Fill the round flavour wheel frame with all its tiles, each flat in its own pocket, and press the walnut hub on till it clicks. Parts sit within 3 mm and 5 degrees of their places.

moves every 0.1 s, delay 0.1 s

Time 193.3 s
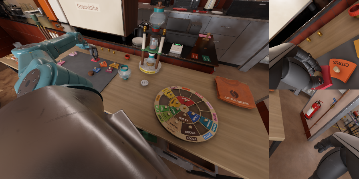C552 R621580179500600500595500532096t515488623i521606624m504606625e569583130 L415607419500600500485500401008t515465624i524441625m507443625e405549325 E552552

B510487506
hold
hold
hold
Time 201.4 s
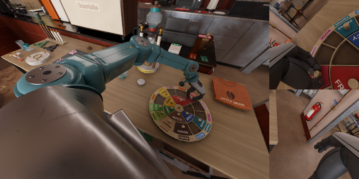C552 R622580179500600500595500532096t515488623i521606624m504606625e569583130 L590621327500600500411500546020t514471624i524435625m506436625e503549337 E552552

Lt501502500m500498500
Lm500499500
hold
L500499500
hold
L500497500
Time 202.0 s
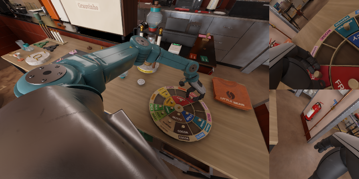C552 R622580179500600500595500532096t515488623i521606624m504606625e569583130 L590621327500600500411500546026t515474624i524433625m506433625e503549337 E552552

L500494500
L500489500
L500483500
L500480500e499484502
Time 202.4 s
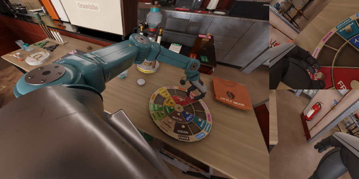C552 R622580179500600500595500532096t515488623i521606624m504606625e569583130 L590618327500600500411500546026t515474624i524433625m506433625e502548338 E552552

L500479500
L500483499
L500489500
L500494501
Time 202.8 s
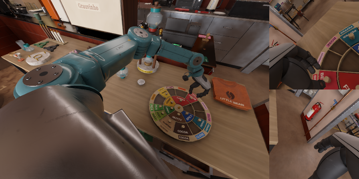C552 R622580179500600500595500532096t515488623i521606624m504606625e569583130 L590610327500600500411500546026t515474624i524433625m506433625e502542339 E552552

hold
hold
hold
B498503499
B494512496
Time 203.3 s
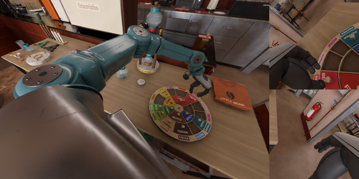C552 R622580179500600500595500532096t515488623i521606624m504606625e569583130 L590609327500600500411500546026t515474624i524433625m506433625e501541339 E552552

B488524493
L498499501500500500500 B482535489
B477544487
B474550485
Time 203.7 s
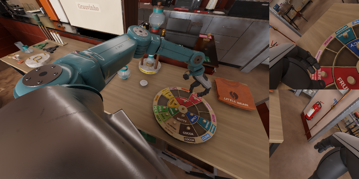C552 R622581179500600500595500532096t515488623i521606624m504606625e569583130 L590609327500600500411500546026t515474624i524433625m506433625e501541339 E552552

L499500500 B473553483
B473552483
B475549485
B478543487
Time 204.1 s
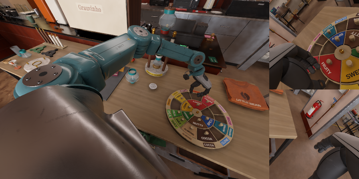C552 R622580179500600500595500532096t515488623i521606624m504606625e569583130 L590609327500600500411500546026t515474624i524433625m506433625e502541339 E552552

B483535489
B488524492
B494511496
B496505498
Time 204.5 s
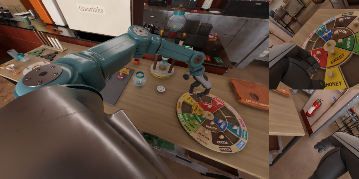C552 R622580179500600500595500531096t515488623i521606624m504606625e569583130 L590609327500600500411500546026t515474624i524433625m506433625e502541339 E552552

B493510496
B485522493
B478534489
B472542486
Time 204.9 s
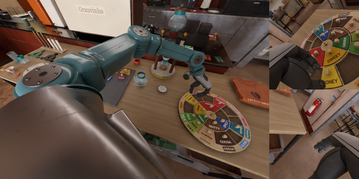C552 R621581179499600500595501532096t515488623i521606624m504606625e568583130 L590609327500600500411500546026t515474624i524433625m506433625e500541339 E552552

B469547484
B467550483
B468550483
B470546484
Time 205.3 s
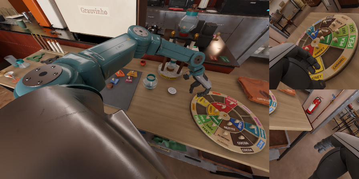C552 R622581179500600500595500532096t515488623i521606624m504606625e569583130 L590609327500600500411500546026t515474624i524433625m506433625e501541339 E552552

B474540486
B479532489
B485522493
B493511497
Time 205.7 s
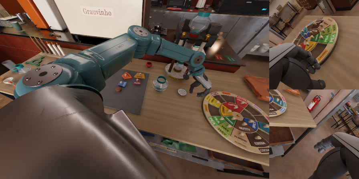C552 R622580179500600500595500531096t515488623i521606624m504606625e569583130 L590609327500600500411500546026t515474624i524433625m506433625e502541339 E552552

hold
hold
hold
hold
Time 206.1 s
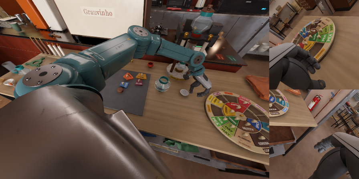C552 R622581179500600500595500531096t515488623i521606624m504606625e568583130 L590609327500600500411500546026t515474624i524433625m506433625e501541339 E552552

hold
hold
L500499500
L500494500
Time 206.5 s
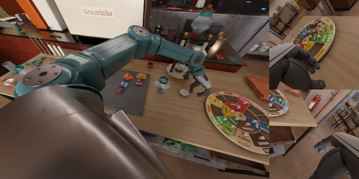C552 R622580179500600500595500532096t515488623i521606624m504606625e569583130 L590609327500600500411500546026t515474624i524433625m506433625e501541339 E552552

L500488500
L500479500
L499471501
L495466502500499500500
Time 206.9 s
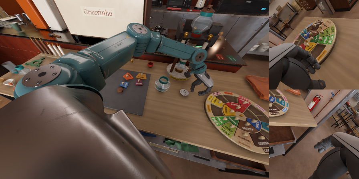C552 R622580179500600500595500532096t515488623i521606624m504606625e569583130 L590604327500600500411500546026t515474624i524433625m506433625e500539340 E552552

L489465504500497500500e484476507
L477466509500492500500e472470511
L463471516500488500500e458471515
L449479522500484500500e443476517
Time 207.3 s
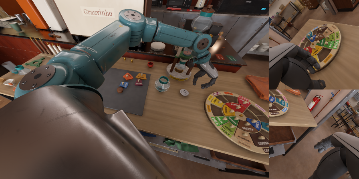C552 R622581179500600500595500532096t515488623i521606624m504606625e569583130 L585590329500600500409500541026t515474624i524433625m506433625e493529343 E552552

Re501501500 L439488525499481500500e434481514
L434494527499480500500e429488509
L433498527499480501500
L433501527499479501500e428512499
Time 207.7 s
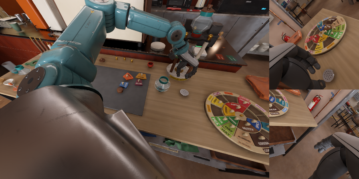C552 R622581179500600500595500532096t515488623i521606624m504606625e569583130 L561584339501600500401501515026t515474624i524433625m506433625e466521349 E552552

L433502527500479501500e428522493
L432501528500479501500
L432500528500479501500
L432501529500479502500
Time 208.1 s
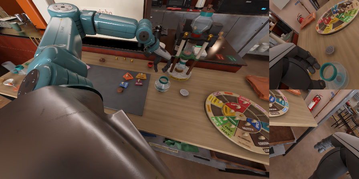C552 R622580179500600500595500532096t515488623i521606624m504606625e569583130 L532583351502600500401502484026t515474624i524433625m506433625e435528346 E552552

L432501529500478502500
L432501529500478501500
L431500529500479501500e463536463
L431500530500479502500e471534464
